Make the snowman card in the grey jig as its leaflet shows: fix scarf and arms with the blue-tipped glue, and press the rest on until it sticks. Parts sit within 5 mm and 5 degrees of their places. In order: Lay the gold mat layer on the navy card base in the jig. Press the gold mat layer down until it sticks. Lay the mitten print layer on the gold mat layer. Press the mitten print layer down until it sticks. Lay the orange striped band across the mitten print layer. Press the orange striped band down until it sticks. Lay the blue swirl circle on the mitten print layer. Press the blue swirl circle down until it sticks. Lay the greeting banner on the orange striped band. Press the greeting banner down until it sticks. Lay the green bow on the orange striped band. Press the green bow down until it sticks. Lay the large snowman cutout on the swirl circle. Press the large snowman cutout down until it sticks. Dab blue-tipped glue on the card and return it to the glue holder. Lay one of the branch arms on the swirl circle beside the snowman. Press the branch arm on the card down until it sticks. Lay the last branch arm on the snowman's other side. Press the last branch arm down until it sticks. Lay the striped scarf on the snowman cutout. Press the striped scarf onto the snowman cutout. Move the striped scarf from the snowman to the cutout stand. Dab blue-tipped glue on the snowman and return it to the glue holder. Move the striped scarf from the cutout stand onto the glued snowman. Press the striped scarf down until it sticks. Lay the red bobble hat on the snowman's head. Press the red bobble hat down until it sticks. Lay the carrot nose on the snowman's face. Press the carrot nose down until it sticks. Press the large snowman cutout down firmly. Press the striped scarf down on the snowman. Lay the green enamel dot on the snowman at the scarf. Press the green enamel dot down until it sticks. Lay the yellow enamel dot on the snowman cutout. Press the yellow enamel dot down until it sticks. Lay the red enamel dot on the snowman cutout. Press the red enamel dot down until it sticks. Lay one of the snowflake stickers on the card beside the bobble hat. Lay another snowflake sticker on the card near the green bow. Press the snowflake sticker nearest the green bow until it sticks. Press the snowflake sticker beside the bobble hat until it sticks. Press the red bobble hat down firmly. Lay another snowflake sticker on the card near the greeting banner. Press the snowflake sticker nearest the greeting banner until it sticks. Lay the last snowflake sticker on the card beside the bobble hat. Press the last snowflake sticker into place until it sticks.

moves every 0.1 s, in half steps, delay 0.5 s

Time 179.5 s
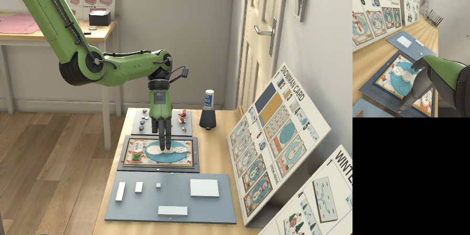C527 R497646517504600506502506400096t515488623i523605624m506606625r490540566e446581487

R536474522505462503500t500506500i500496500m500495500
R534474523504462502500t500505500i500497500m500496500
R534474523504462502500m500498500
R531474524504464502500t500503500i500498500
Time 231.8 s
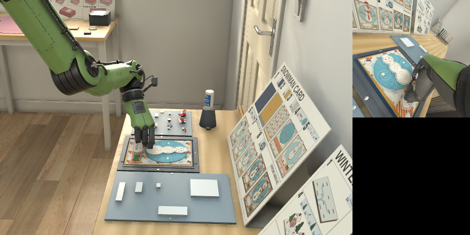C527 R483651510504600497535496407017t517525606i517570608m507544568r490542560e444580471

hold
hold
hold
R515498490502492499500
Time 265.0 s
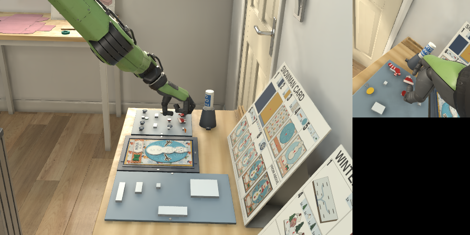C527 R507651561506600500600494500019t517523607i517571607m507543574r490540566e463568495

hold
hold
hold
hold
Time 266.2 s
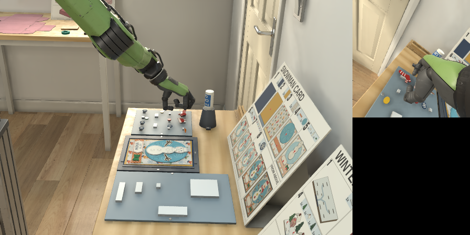C527 R507651569506600500600494499019t517523607i517571607m507543574r490540566e462568506

R505516502
R502510499501500502500
hold
hold
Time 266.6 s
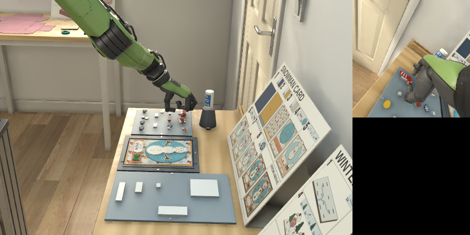C527 R509653570505600500600495498019t517523607i517571607m507543574r490540566e461569508

hold
Rt500505500i500495501
hold
Ri500495500
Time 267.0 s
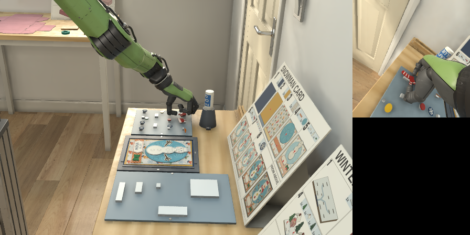C527 R511656570504600500600496498019t517523607i517571607m507543574r490540566e460570512

Ri501494500
Rt500498499i501498499
Rt500501498i501497498m500500498r500500498
R499498498m500500497r500500497
R499490498499500498500t500504499i500497499m500500497
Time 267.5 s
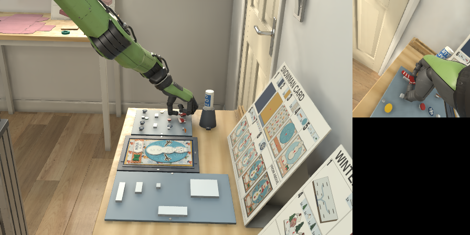C527 R511656571504600500600496498013t517527607i517567608m507543574r490540566e460570512

R500480500498500496500m500500497r500500497
R498472501500502496500m500500497r500500497
R498476501500502496500m500500497
R500486500t500502499m500500497r500501497
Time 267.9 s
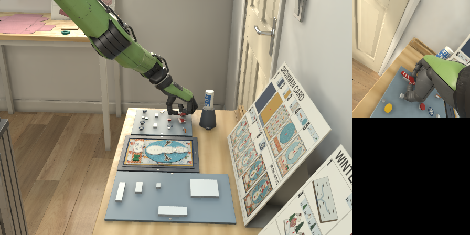C527 R511656571504600500600496498013t517526606i518565607m507543573r490540565e460570512

R500496500
hold
Ri501495498m500501499r500501499
B497500501
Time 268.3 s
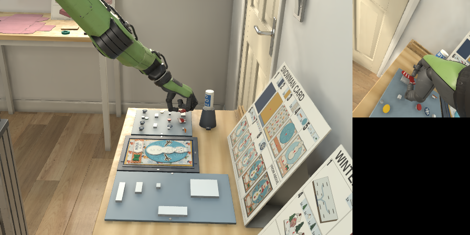C527 R510652570506600500600494497012t517528606i517566608m507543569r490540561e461569510

B488500502
B474500504
B460500507
B449500509
B441499511
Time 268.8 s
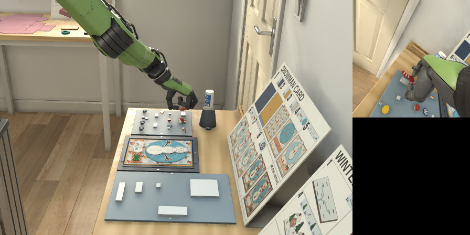C527 R511651570507600499600493497012t517528606i517566608m507544566r490542558e462568509

B436499512
B434499511
B436499509
B441499510
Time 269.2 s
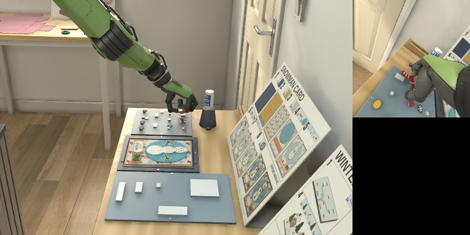C527 R510651563507600499600493498012t517528606i517566608m507544566r490542558e462569501

B449500508
B459500506
B472500505
B487500503
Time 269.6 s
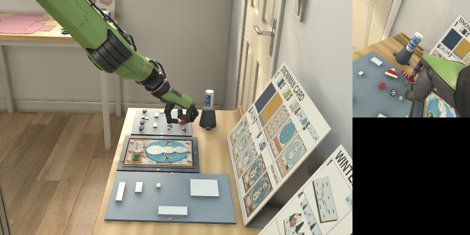C527 R510651542507600500600493502012t517528606i517566608m507544566r490542558e464569478

hold
hold
hold
hold
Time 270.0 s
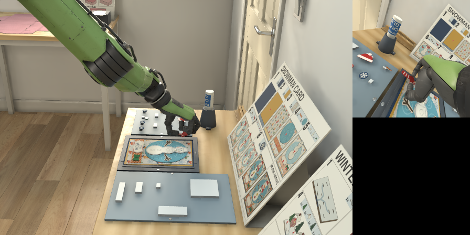C527 R511651523507600500600493504012t517528606i517566608m507544566r490542558e466569459

hold
hold
hold
hold
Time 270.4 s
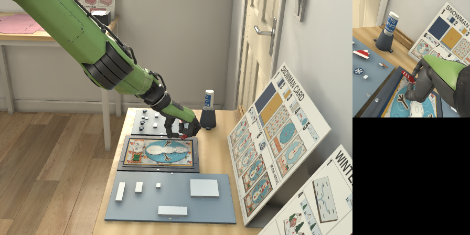C527 R510651521507600500600493504012t517528606i517566608m507544566r490542558e466569456

hold
hold
hold
R487496475506500499500
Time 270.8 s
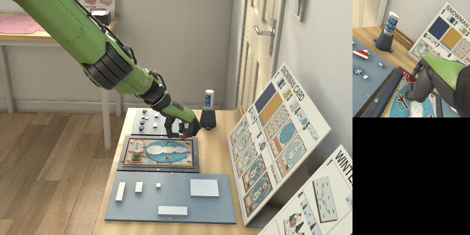C527 R511651521507600500600493504012t517528606i517566608m507544566r490542558e466569456

R473494449511500500500
R463498427512502503500
R461506428511504506500
R471516450502502505500
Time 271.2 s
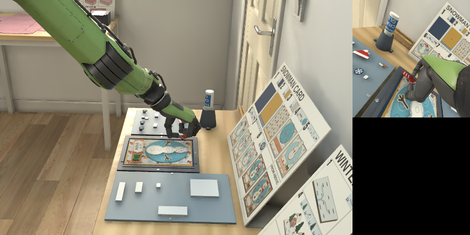C527 R510651521507600500600493504012t517528606i517566608m507544566r490542558e466569456

R485520476495502504500
R493520494492502501500
R496516500492500501500
R498510501494500501500
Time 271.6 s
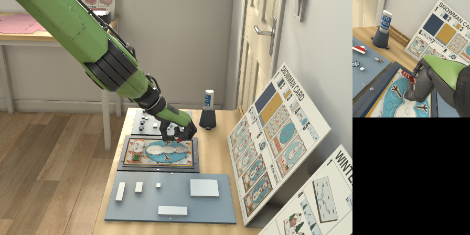C527 R506650513507600506600493504012t517528606i517566608m507544566r490542558e470565445

R500506500496500500500
hold
R500502500
hold
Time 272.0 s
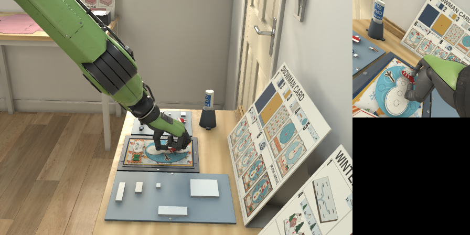C527 R502653506504600505600496502012t517528606i517566608m507544566r490542558e469565440

hold
Rt500501500i500496499
Ri500499500
Rt500499500i500501500
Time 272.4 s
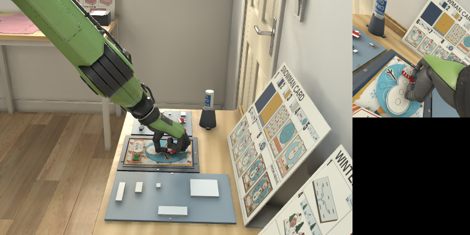C527 R502655506504600502600496502012t517528606i517566608m507544566r490542558e468567442

Rt500498500i500503500
Rt500496500i500504500
Ri500504500m500500502r500499502
Rt499498500m500499505r500499505
Rm500500506r500499505
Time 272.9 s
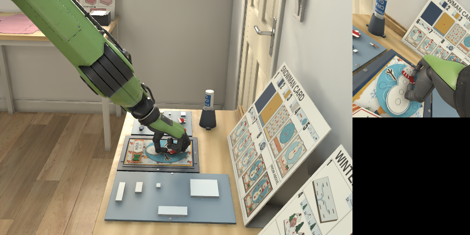C527 R502655506504600502600496502013t517527607i517566608m507544566r490542558e468567442

R498498501m500500505r500499505
R498492501502498499500m500500503
R496486500504496498500m500500502r500500502
R492484501507492501500r500500501
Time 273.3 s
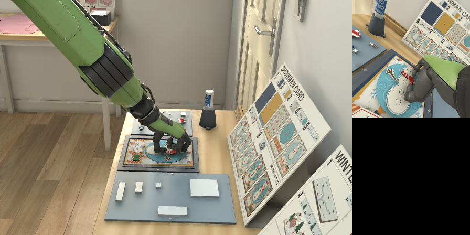C527 R502655506504600502600496502018t517524606i517570608m507544566r490542558e468567442

R486486504508488503500r500500501
R484488503508486503500
R484488503508488503500i499500499
R490492502505492502500
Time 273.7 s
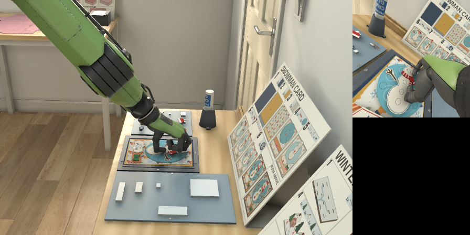C527 R502654506504600502600496503019t516523606i517571608m507544573r490540565e468567442

hold
R498502501
hold
R498502501
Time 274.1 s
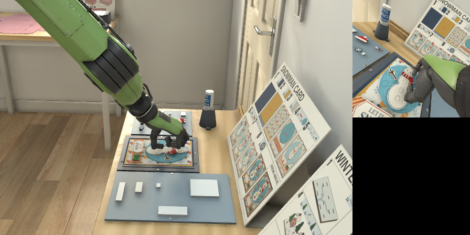C527 R500651506502600507599497510019t516523606i517571608m507544574r490540566e471563438

R500512504498504501500
R498522510496506502500
R498524510495506502500
R499518507496504502500
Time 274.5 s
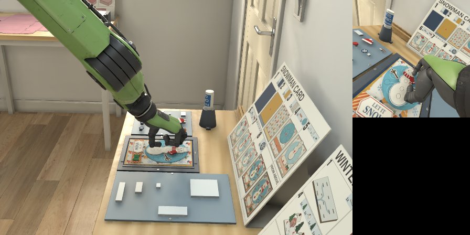C527 R498650507501600510599498513019t516523606i517571607m507544574r490540566e472562437

R501514502498504501500
R500510500498502501500i500500501
R500510500
hold
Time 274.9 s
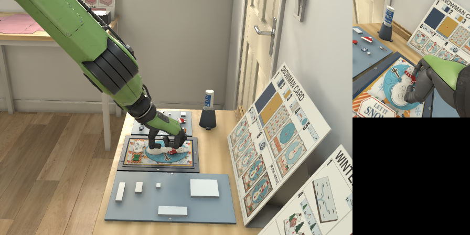C527 R498653508500600508599499511019t516523606i517571607m507544574r490540566e470565439

Ri499501503
Ri499502503
Ri499502504
Rt501500500
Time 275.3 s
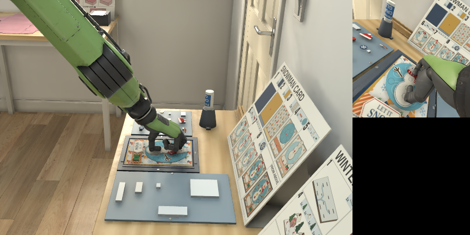C527 R498655509500600506600499508019t516523606i517570606m507544574r490540566e467567441

Ri499503504
hold
Ri499504504
hold
Ri499505504
hold
Ri499505505
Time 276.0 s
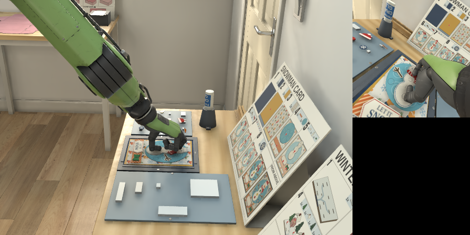C527 R498655509500600506600499508018t517523606i517569607m507544574r490540566e467567441

R500500500500500500500i499506505
R504492498502500499500
R510494493499502498500
R515496489497506497500
R516498486494508496500i500498498
R515498489494508496500i501496497
R509506491495506498500i501496497
R505510498t499500500
